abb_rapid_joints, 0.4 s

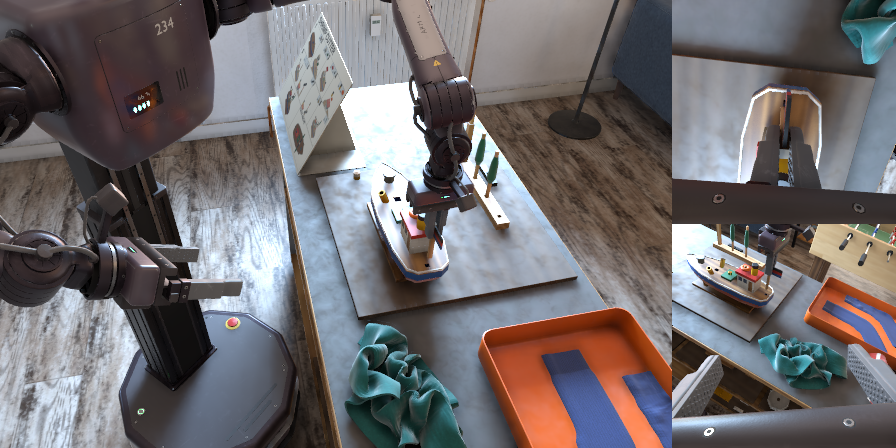R joints -15 64 27 133 -64 20 -136, 407 -179 402, 34 79 -52, 94 -22 28, 110. L joints 101 40 -123 87 -64 9 -84, 527 255 196, 0 0 -100, -64 -76 0, 7. Torso joints 845. Base. Camera 827 -464 945, -43 58 -69, 81 59 -1
T_ROB_R: MoveAbsJ [-14.6,64.0,27.5,132.8,-64.1,19.6,-136.1], vmax, fine, tool0;
T_ROB_R: g_MoveTo 110.0;
T_ROB_L: MoveAbsJ [100.6,40.0,-123.2,86.8,-64.2,9.3,-83.6], vmax, fine, tool0;
T_ROB_L: g_MoveTo 7.1;
Set_torso [845.1];
Set_base [0.0,0.0,0.0];

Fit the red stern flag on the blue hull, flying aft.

T_ROB_L: MoveAbsJ [98.8,39.4,-123.4,86.4,-62.4,8.5,-84.4], vmax, fine, tool0;
T_ROB_L: g_MoveTo 0.0;
Set_base [0.0,-0.1,0.0];
